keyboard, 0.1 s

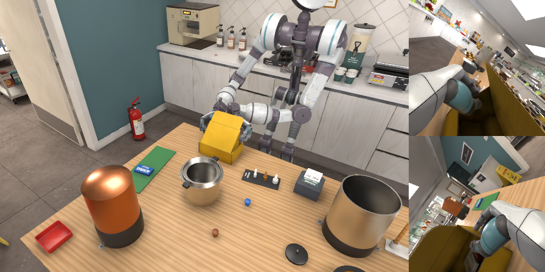R 36 884 1325, 18 12 -98, -98 14 -17, 29, tips 21 33 153, 29 83 154, 6 82 155. L 208 880 1211, -37 36 -86, -91 5 41, 0, tips 21 -48 152, 29 -66 155, 5 -66 154. Base. Camera 1000, 0 58 82, 100 0 0

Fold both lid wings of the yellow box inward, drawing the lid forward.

R> x1 index 0 -1 1
